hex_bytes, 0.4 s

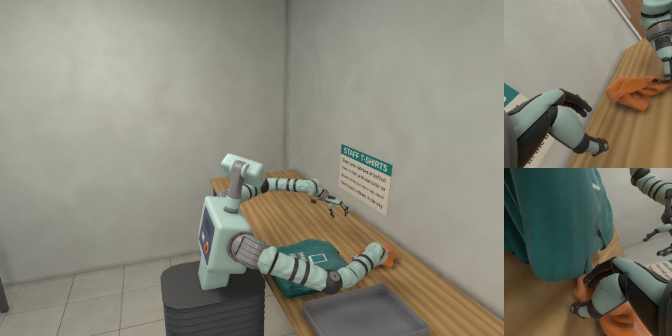R 490 943 1345, 22 95 21, -46 -9 89, 37, tips 13 15 105, 17 64 105, 4 64 105. L 444 783 1600, 29 95 -10, -91 31 29, 52, tips 13 -7 104, 18 -72 105, 4 -72 105. Base. Camera 960, 0 31 95, 100 1 0

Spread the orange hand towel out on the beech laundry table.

7F881280F800800800AB980786F7F08017C27F98007E27FD8008008008008008005BA800800800800800800800800800800800800
